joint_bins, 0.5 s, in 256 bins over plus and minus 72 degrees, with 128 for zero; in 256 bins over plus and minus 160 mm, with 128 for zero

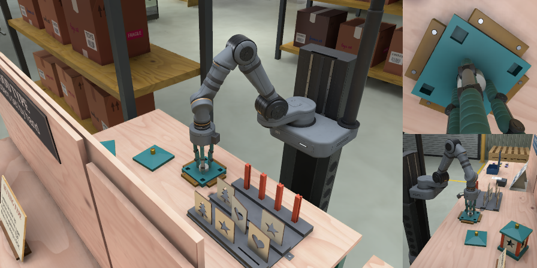R joints 11 10 22 126 -10 37 -106, 486 -133 33, -1 0 -100, 97 -26 -1, 39. Torso joints 730. Base. Camera 1196 726 914, -53 -65 -54, -76 64 -3

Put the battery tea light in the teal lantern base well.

128 128 128 128 128 128 128 103 128 128 128 128
